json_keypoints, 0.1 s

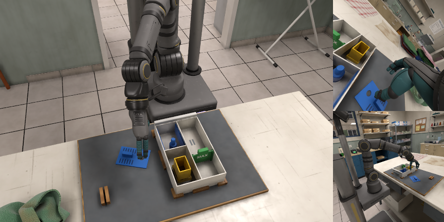R 418 -189 967, 1 -1 -100, 97 -25 1, 59, tips 13 3 104, 18 75 105, 4 75 105. Base. Camera 878 -263 1592, -66 21 -72, 29 96 1
{"arm": {"points": [417.1, -187.3, 1087.1, 379.6, -178.7, 966.8, 455.9, -198.5, 967.4], "thumb": [12.9, 3.3, 104.1], "index": [18.2, 74.6, 104.8], "middle": [3.7, 74.8, 105.0]}, "base": [0.0, 0.0, 0.000]}

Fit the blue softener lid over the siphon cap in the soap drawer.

{"arm": {"points": [385.5, -229.8, 1061.1, 348.9, -215.5, 941.1, 421.2, -246.2, 941.1], "thumb": [12.7, 2.9, 104.1], "index": [18.1, 74.6, 104.8]}}
